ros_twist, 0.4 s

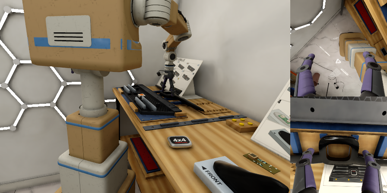R 481 -255 50, -1 0 -100, 79 62 -1, 126, tips 0 -75 146, 0 74 147. L 255 257 171, 0 0 -100, 0 -100 0, 126, tips 0 75 146, 0 -74 147. Base. Camera -627 -462 328, 91 30 -27, 32 -95 3

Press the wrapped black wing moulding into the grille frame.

right_twist: {linear: {x: 0.000, y: 0.000, z: -0.023}, angular: {x: 0.00, y: 0.00, z: 0.00}}
right_gripper: {position: 0.126}
right_thumb: {thumb_x: 0.000, thumb_y: 0.000, thumb_z: 0.000}
right_index: {index_x: 0.000, index_y: 0.000, index_z: 0.000}
left_twist: {linear: {x: 0.000, y: 0.000, z: 0.000}, angular: {x: 0.00, y: 0.00, z: 0.00}}
left_gripper: {position: 0.126}
left_thumb: {thumb_x: 0.000, thumb_y: 0.000, thumb_z: 0.000}
left_index: {index_x: 0.000, index_y: 0.000, index_z: 0.000}
cmd_vel: {linear: {x: 0.000, y: 0.000}, angular: {z: 0.000}}
